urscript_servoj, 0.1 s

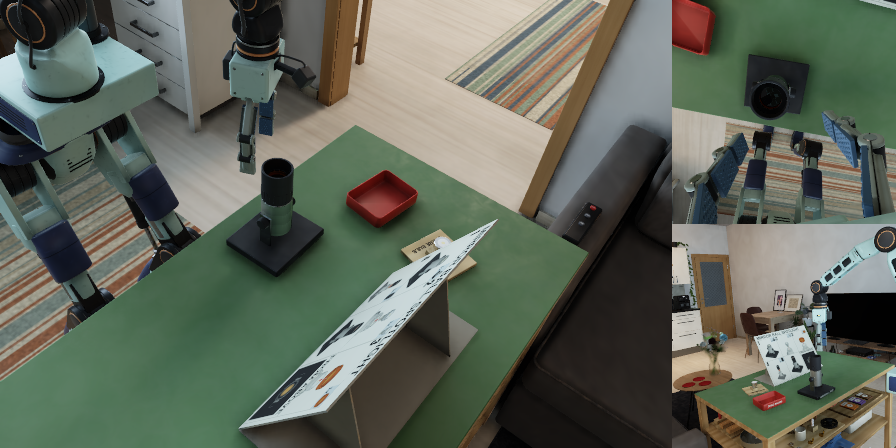R joints -21 16 -12 108 4 57 161, 461 81 1006, -1 0 -100, 44 -90 0, 97. Torso joints 340. Base. Camera 1016 -513 1670, -37 58 -72, 79 61 9
servoj([-0.3720, 0.2795, -0.2153, 1.8857, 0.0673, 0.9900, 2.8165])
rq_move(76)
set_torso([0.340])
set_base([0.000, 0.000, 0.0000])

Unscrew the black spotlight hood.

servoj([-0.3738, 0.2814, -0.2143, 1.8826, 0.0671, 0.9919, 2.8195])
rq_move(84)
set_base([0.000, 0.000, 0.0001])
